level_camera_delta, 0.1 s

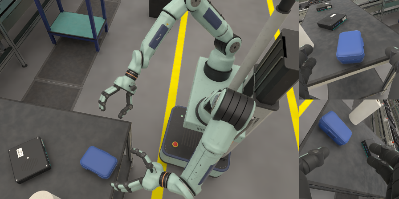R -133 890 516, -45 49 -74, -77 -64 5, 80, tips 0 -52 177, 15 50 178, -15 50 178. L -56 937 260, -85 41 34, 41 10 90, 147, tips 0 86 176, 15 -84 178, -15 -84 178. Camera 1074, 4 83 55, 100 -5 0

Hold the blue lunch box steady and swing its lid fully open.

R478525454511498508500t500501500i500500500m500500500 L490523501496502495499t500500500i500499499m500499499
